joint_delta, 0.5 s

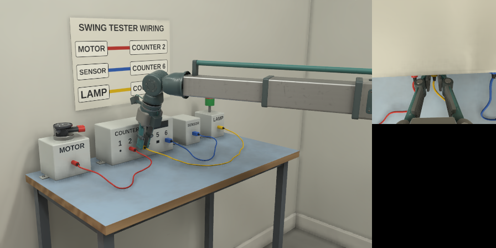R joints -24 91 208 221 -8 -73 24, 941 357 58, 34 0 -94, 1 -100 0, 13. Torso joints 571. Base. Camera -83 1112 426, 71 -66 -23, -68 -73 0

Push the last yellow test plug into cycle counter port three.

R500501500500500500500512 B500500500
